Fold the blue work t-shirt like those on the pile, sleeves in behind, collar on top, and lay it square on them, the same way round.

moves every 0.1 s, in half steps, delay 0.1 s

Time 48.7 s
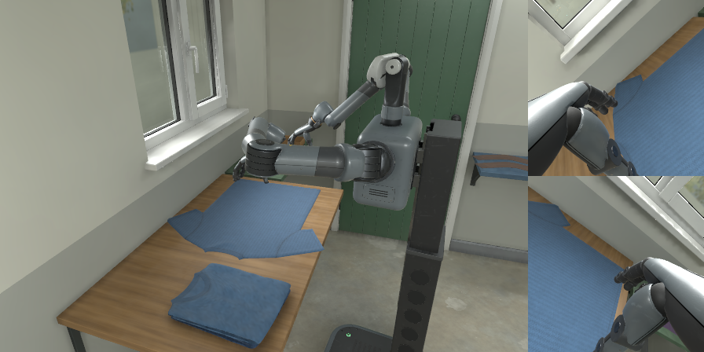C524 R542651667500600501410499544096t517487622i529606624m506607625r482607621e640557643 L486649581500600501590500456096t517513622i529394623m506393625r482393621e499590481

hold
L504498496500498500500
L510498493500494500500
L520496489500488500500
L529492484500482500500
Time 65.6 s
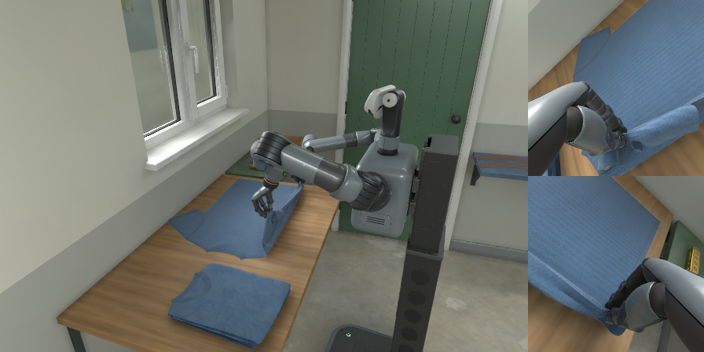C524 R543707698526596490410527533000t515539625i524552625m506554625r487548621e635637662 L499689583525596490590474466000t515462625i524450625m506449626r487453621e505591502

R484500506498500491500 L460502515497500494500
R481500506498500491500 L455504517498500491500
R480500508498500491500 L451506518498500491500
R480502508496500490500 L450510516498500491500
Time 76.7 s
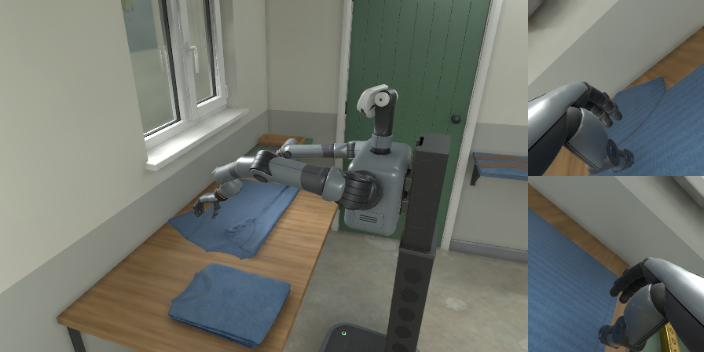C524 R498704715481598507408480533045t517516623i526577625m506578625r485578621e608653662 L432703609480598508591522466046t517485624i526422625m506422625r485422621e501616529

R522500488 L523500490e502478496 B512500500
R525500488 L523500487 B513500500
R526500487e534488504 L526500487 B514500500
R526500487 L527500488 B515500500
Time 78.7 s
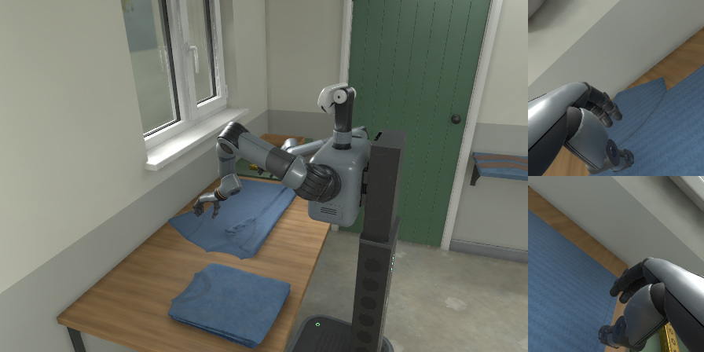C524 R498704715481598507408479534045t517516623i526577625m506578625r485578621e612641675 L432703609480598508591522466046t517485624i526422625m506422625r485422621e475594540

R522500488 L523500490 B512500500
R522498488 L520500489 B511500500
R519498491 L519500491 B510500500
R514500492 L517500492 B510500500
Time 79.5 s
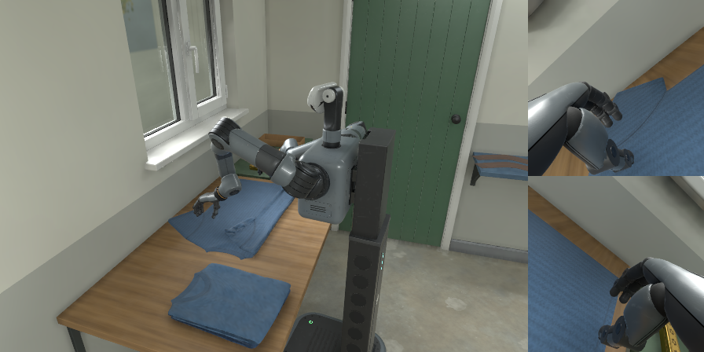C524 R497704715481598507408479534045t517516623i526577625m506578625r485578621e611635677 L432703609480598508592521466046t517485624i526422625m506422625r485422621e467592543

R507498496 L507498496 B503500500
R504500499 B502500500
L504500499
R501500499
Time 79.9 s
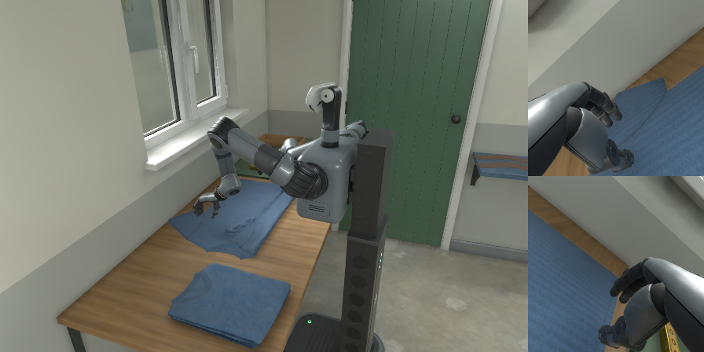C524 R498704715481598507408479533045t517516623i526577625m506578625r485578621e611634677 L432703609480598507591521466046t517485624i526422625m506422625r485422621e466591544

hold
hold
hold
R491500502 L491500502
R480500508500500497500 L481500509500500497500
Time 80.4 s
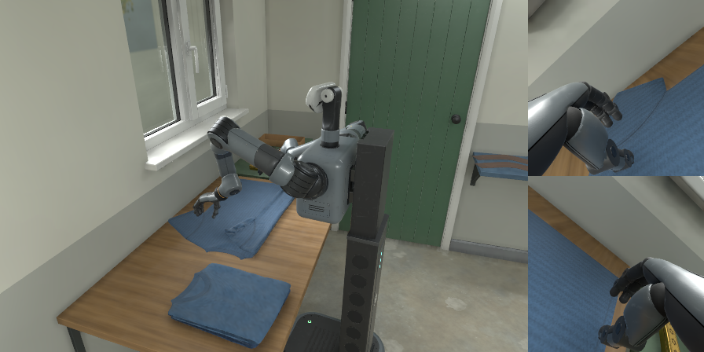C524 R498704715481598507408479533045t517516623i526577625m506578625r485578621e611634677 L432703609480598507591521466046t517485624i526422625m506422625r485422621e466591544

R464500514497500494500 L468502516497500494500e486516488
R453502519498500491500 L455502519496500493500e480526481
R440504523498500491500 L445504523496500490500e481532488
R433506524496502490500 L438506527496500487500
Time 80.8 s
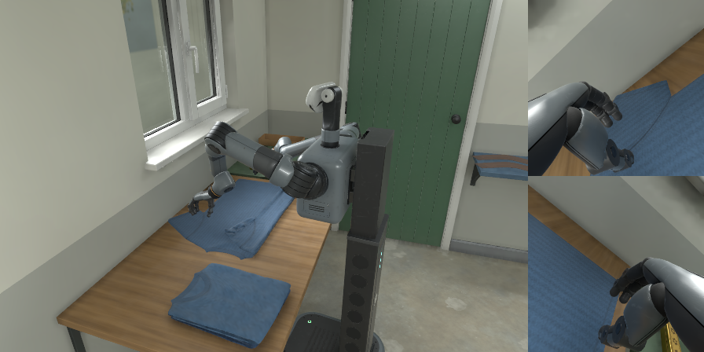C524 R489704718485599505407484534045t517516623i526577625m506578625r485578621e604637680 L424703612484599505592516465046t517485624i526422625m506422625r485422621e463595542

R431506526496502490500 L439508529496500487500
R431508526498500489500 L441510527496500490500
R434516523499500490500 L444518525496500490500
R438522522498500491500 L448528523498500491500
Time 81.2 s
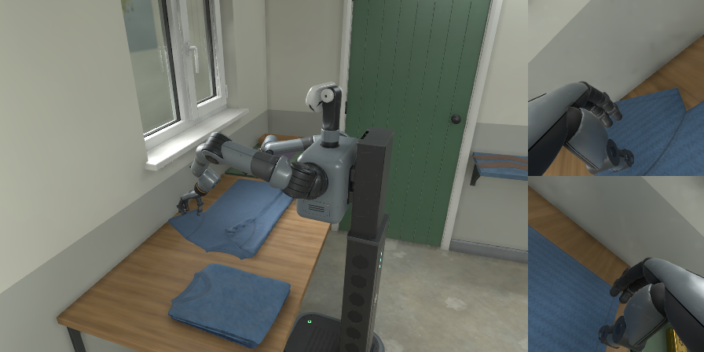C524 R474706724494600502406493535045t517516623i526577625m506578625r485578621e586647683 L411705619493600502594507466046t517485624i526422625m506422625r485422621e460604542

R447528519499500493500 L457534518499500493500
R457530515500500494500 L467532517499500496500
R471524510499500496500 L478526512499502496500
R483514508 L487518507
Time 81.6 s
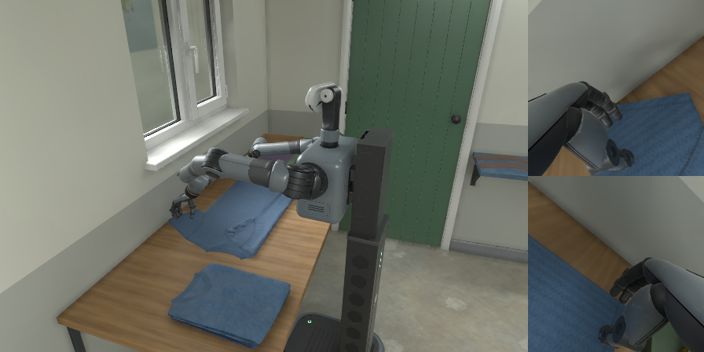C524 R464713727499600500406499534045t517516623i526577625m506578625r485578621e569653682 L402712623499600500594501465046t517485624i526422625m506422625r485422621e458618544

R493506504 L493508501
hold
hold
hold
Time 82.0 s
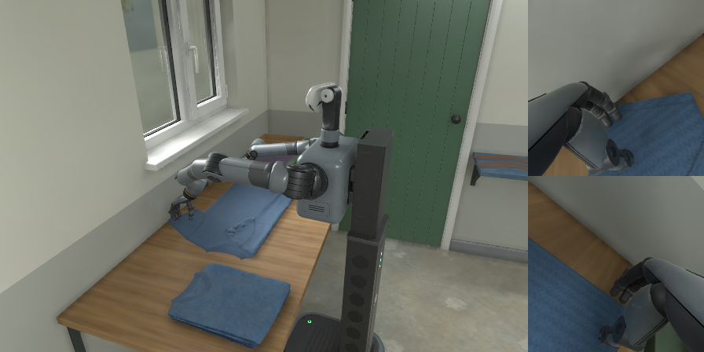C524 R462714728500600500406500535045t517516623i526577625m506578625r485578621e565654681 L401714623500600500594500465046t517485624i526422625m506422625r485422621e458622545

R500502500 L499502501
R500504500 L497506500
R501508499 L497510500
R503512497 L496510501
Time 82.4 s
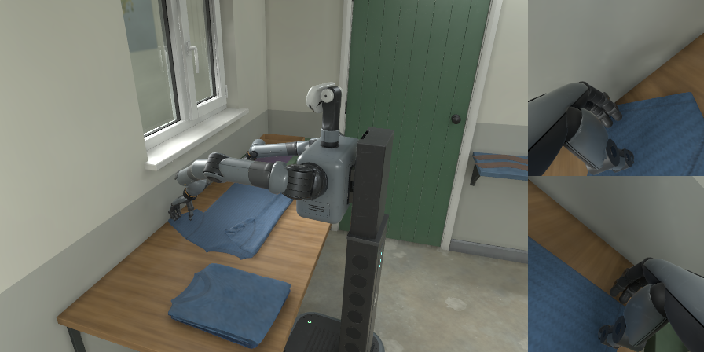C524 R462715728500600500406500535045t517516623i526577625m506578625r485578621e565655681 L401715623500600500594500465046t517485624i526422625m506422625r485422621e458623545

R503514497 L496512501
R503512500 L496512501
R501508499 L497510503
R501506499 L497508500
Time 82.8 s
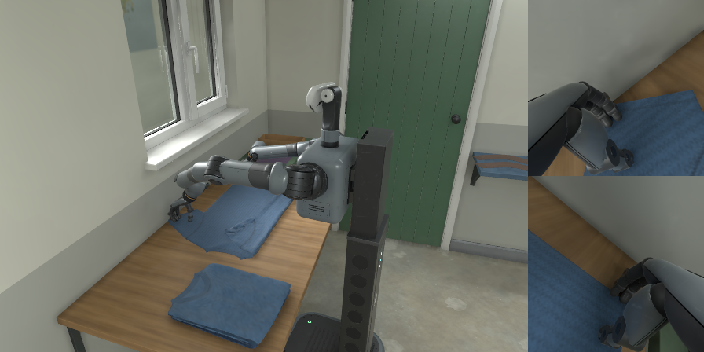C524 R463717728500600500406500535045t517516623i526577625m506578625r485578621e565656680 L400717624500600500594500465045t517485624i526423625m506423625r485422621e459626546

hold
L500508500i500499500
Lt500499500m500499500
Lt500498499i500498500
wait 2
R499504501
Lt499499500
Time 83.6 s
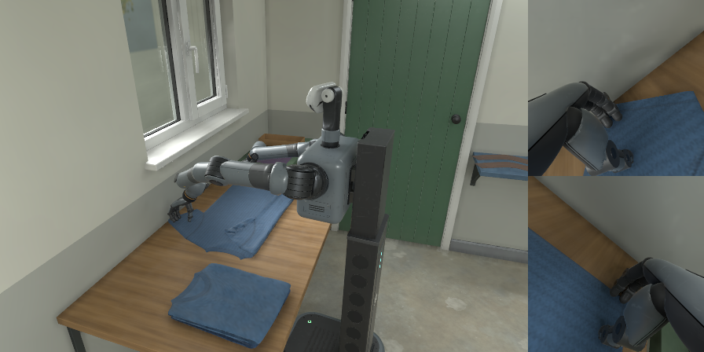C524 R463718728500600500406500535045t517516623i526577625m506578625r485578621e565656680 L399717624499600500594501465044t517484623i526424625m506423624r485422621e459626547

Rt499500501 Li500497500
Lm500498500
hold
R499504501
Rt500506499i500495500m500495500r500495500 Lt500495500i500504500m500504500r500506500
R501506499 L503506497
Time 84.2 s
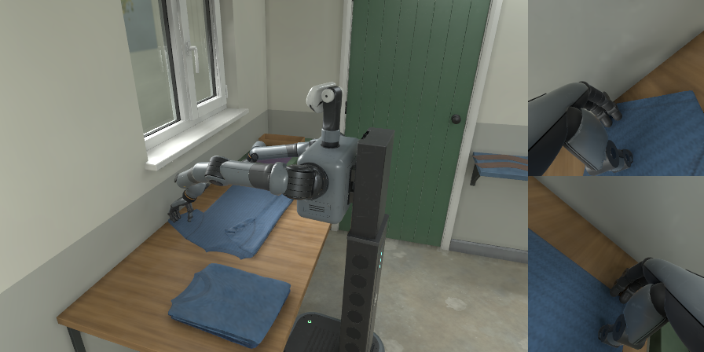C524 R463718728500600500406500535045t517516624i526577625m506578625r485578621e565656680 L400717624499600500594501465045t516483623i526422624m506422624r485423621e459626547

R504506499i500495500m500495500r500495500 L506506497
R504506499t500505500i500495500m500495500r500495500 L506506497t500496500i500504500m500504500r501506500
R504506499i500495500m500495500r500495500 L506506497i500504500m500504500r501506500
R504506499t500504500i499495500m500495500r500495500 L506506497t500497500i500504500m500504500r501506500
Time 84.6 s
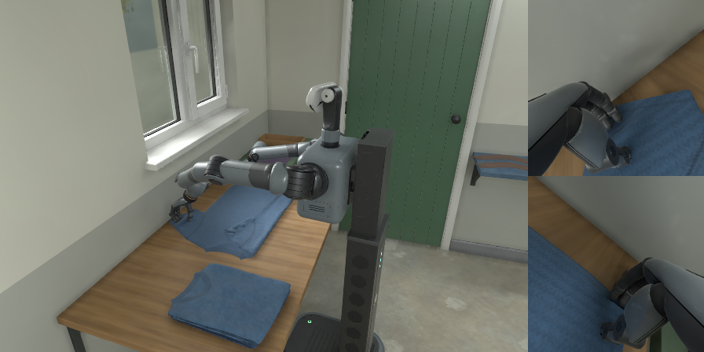C524 R464718727500600500406500535033t517521624i526571625m506571625r485571621e566656680 L400717624499600500594501465036t516479623i526426624m506427624r485430621e459626546

R506506500t500504500i499494500m500495500r500495500 L506506497t500497500i500504500m500504500r501506500
R507506499t500504500i499494500m500495500r500495500 L507506496t500497500i500504500m500504500r501506500
R507506499t500504500i499494500m500495500r500495500 L507506496t500497500i500504500m500504500r501506500
R507506499t500504500i499494500m500495500r500495500 L506506497t500497500i500504500m500504500r501506500
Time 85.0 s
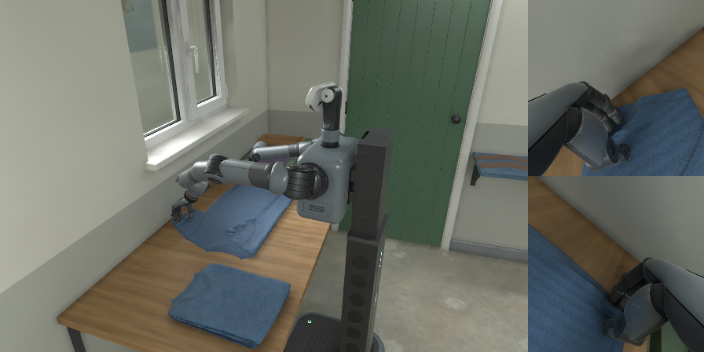C524 R465718727500600500406500535022t517526624i525564625m506565625r486565621e567656681 L402717623499600500594501465028t517475623i526430624m506432624r486438621e459624546

Rt500504500i499494500m500495500r500495500 L506506497t500497500i500504500m500504500r501506500
R504506499t500504500i499494500m500495500r500495500 L507506496t500497500i500504500m500504500r501506499
R506506497t500504500i499493499m500495500r500495500 L507506496t500497500i500504500m500504500r501506499
R507506499t500505500i499493499m500495500r500495500 L506506497t500497500i500504500m500504500r501506500
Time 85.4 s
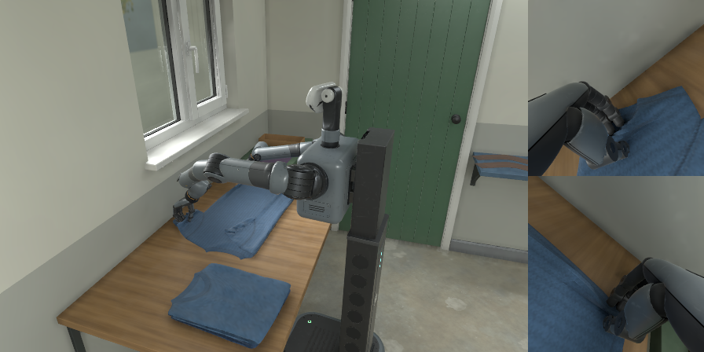C524 R466718726499600500406499535011t517531623i524558625m506559625r486559621e569656681 L403717623499600500594501465019t517471623i525434624m506437624r487445621e459623546

R507506499t500504500i499493500m500495500r500494500 L507506499t500497500i500504500m500504500
Rt500504500m500495500r500494500 L509506498t500497500i500504500m500504500r500505500
R504506499t500505500i499494499m500494500r501494500 Lt500497500i500504500m500504500
Rm500494500r501494500 Lt500497500i500504500m500504500
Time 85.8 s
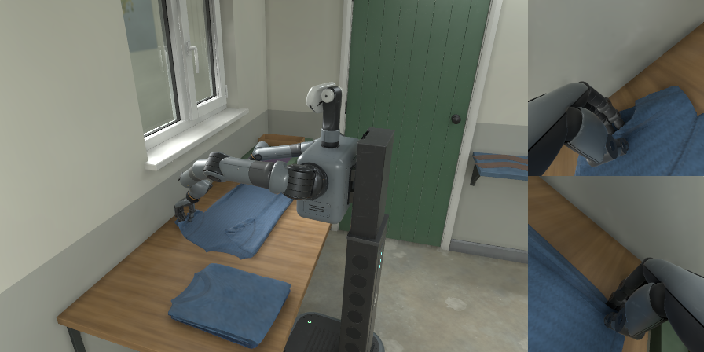C524 R467718726499600500406499535002t516534624i524552625m506554625r487552621e570655681 L404717622499600500594501465011t517468623i525439625m506441624r487451621e458622545

Rt500507500m500494500 Lt500497500i500505500m500504500
Rt502514496i499491497m500495498 Lt500496500i500505500m500504500
Rt503527489i499484493m500491495 Lt500496500i500505500m500504500
Rt505537482i498478489m500488492 Lt500496500i500505500m500504500
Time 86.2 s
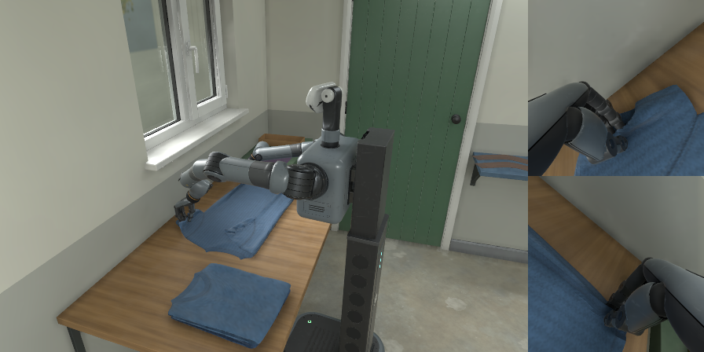C524 R467717726499600500406499535000t516535625i524551625m506552626r487547621e571655681 L404717622499600500594501465003t517465623i524444625m506446624r487453621e458622545

R501508501t505536483m500487493 Lt500495500i499506500m500505500
L501508499t500495500i499506499m500505500
Lt500494500i499507499m500505500
Lt501491498i499507498m500503499
